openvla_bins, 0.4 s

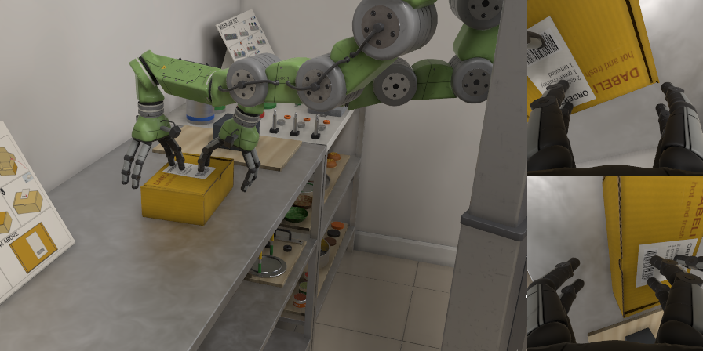R -93 -4 1634, -32 83 45, -90 -41 12, 100, tips 18 -58 147, 18 58 147, -18 59 147, -18 -58 146. L -266 -8 1608, -2 92 40, -64 30 -71, 126, tips 19 74 147, 18 -74 146, -18 -74 146, -18 74 147. Base. Camera 720, 3 -92 -39

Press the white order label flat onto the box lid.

130 136 132 128 128 128 202 128 128 128 128 128 128 128 128 128 128 128 128 128 128 128 128 128 128 255 128 128 128 128 128 128 128 128 128 128 128 128 128 128 128
